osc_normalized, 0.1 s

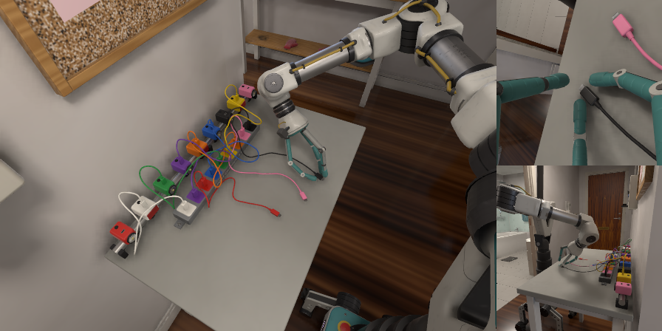R 340 -307 26, -68 26 -68, 63 -24 -73, 27, tips 0 -20 199, 17 10 200, -17 11 200. Base. Camera 277 201 681, 32 -53 -79, -88 -47 -4

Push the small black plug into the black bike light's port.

[-0.004, -0.008, 0.003, 0.000, 0.000, 0.000, 0.70, 0.000, 0.000, 0.000, 0.000, 0.000, 0.000, 0.000, 0.000, 0.000, 0.000, 0.000, 0.000]
